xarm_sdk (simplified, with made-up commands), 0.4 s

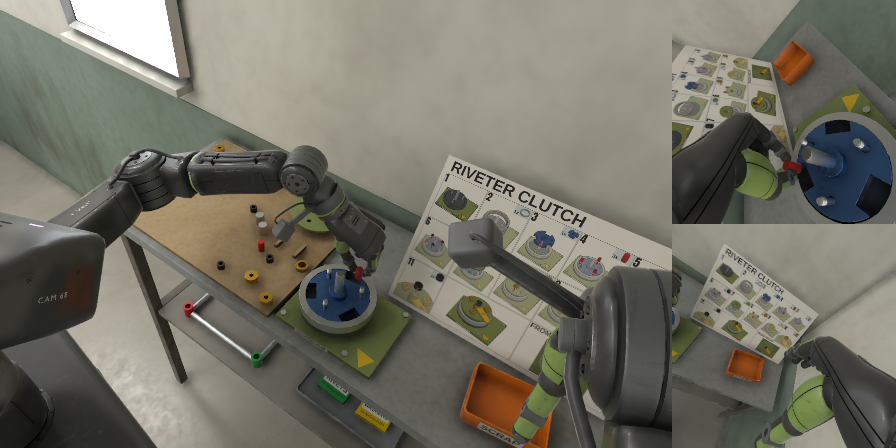R 358 -339 382, 0 0 -100, 100 0 0, 96, tips 15 -12 123, 21 106 124, 4 106 125, -13 107 122, -28 104 102. L 531 -10 97, 17 1 -99, -25 97 -4, 2, tips 15 -35 124, 16 -58 125, 7 -45 63, -10 -42 56, -22 -42 51. Base. Camera 79 -305 736, 56 44 -70, 67 -74 7
right.set_servo_cartesian([357.6, -339.1, 382.1, -179.9, -0.2, 90.0])
right.set_gripper_position(850)
right.move_thumb(14.9, -12.0, 123.1)
right.move_index(21.1, 105.6, 124.2)
right.move_middle(3.9, 106.3, 125.3)
right.move_ring(-12.5, 106.7, 121.6)
right.move_little(-28.1, 104.3, 102.2)
left.set_servo_cartesian([531.0, -9.7, 96.9, -177.9, 9.4, -165.1])
left.set_gripper_position(16)
left.move_thumb(15.0, -34.9, 124.1)
left.move_index(15.7, -58.4, 125.3)
left.move_middle(6.5, -45.1, 62.9)
left.move_ring(-10.1, -42.5, 56.2)
left.move_little(-21.7, -41.6, 51.3)
base.move(0.0, 0.0, 0.0)

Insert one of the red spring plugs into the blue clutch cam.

right.set_servo_cartesian([357.8, -339.6, 381.9, -179.9, -0.2, 90.0])
left.set_servo_cartesian([531.4, -8.5, 88.8, -177.3, 9.0, -165.0])
left.set_gripper_position(0)
left.move_thumb(16.0, -47.7, 119.8)
left.move_index(17.8, -45.4, 120.5)
left.move_middle(6.5, -45.1, 62.7)
left.move_ring(-10.5, -42.0, 56.6)
left.move_little(-21.0, -40.8, 52.0)
base.move(0.0, 0.2, 0.0)
